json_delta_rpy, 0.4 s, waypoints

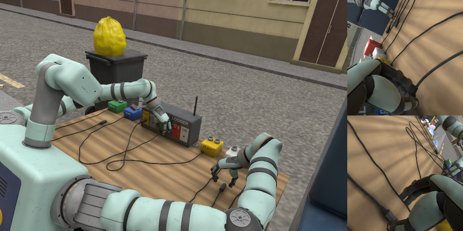R 524 -383 45, 13 1 -99, -8 100 0, 39, tips 13 14 105, 20 65 105, 5 65 105. L 635 -40 55, 23 0 -97, 4 100 1, 8, tips 13 -27 105, 21 -46 106, 4 -49 105. Base. Camera -136 -577 575, 76 49 -42, 57 -81 10

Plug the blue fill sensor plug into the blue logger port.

{"right": {"position": {"x": 0.2, "y": 0.0, "z": -0.2}, "thumb": {"thumb_x": 0.2, "thumb_y": 0.3, "thumb_z": -0.5}, "index": {"index_x": 0.0, "index_y": -0.1, "index_z": 0.1}, "middle": {"middle_x": 0.0, "middle_y": -0.1, "middle_z": -0.1}}, "left": {"position": {"x": 9.4, "y": 3.2, "z": -1.3}, "rotation": {"roll": 0.1, "pitch": -0.1, "yaw": 0.0}, "grip": 0.00, "thumb": {"thumb_x": 1.6, "thumb_y": -23.4, "thumb_z": -9.0}, "index": {"index_x": -3.8, "index_y": 12.5, "index_z": -5.5}, "middle": {"middle_x": -0.2, "middle_y": 11.1, "middle_z": -5.2}}, "base": {"forward": 0.2, "left": 0.0, "turn_left": 0.0}}
